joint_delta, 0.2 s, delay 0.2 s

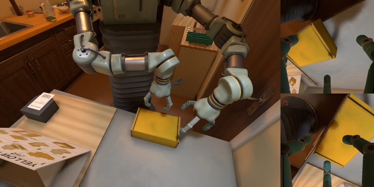R joints 66 0 -81 82 107 -116 143, 449 86 159, -6 3 -100, 91 -42 -7, 73, tips 0 -45 147, 39 22 147, -39 22 147. L joints 70 33 -82 67 -116 95 67, 569 206 146, -12 -25 -96, 41 87 -28, 130, tips 0 73 147, 63 -36 147, -63 -37 146. Torso joints 485. Base. Camera 842 -82 649, -68 14 -72, 17 99 3

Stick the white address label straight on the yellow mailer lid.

R500500499502500500503499t500500500i500500500m500500500 L500502501503500500501501t500500500i500500500m501500501 B470547413
